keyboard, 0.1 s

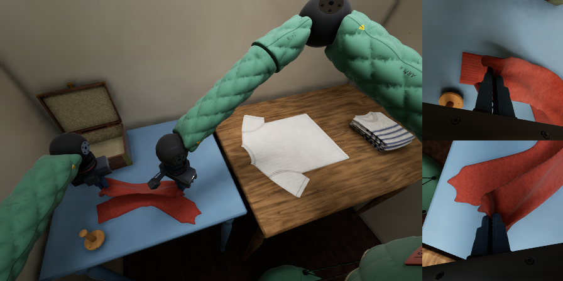R -105 612 320, 0 100 0, -88 0 48, 3. L -383 612 324, 0 100 0, 90 0 45, 4. Base. Camera 1522, 0 75 66, 100 0 0

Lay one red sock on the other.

R> f6 s2 x2 L> f5 s2
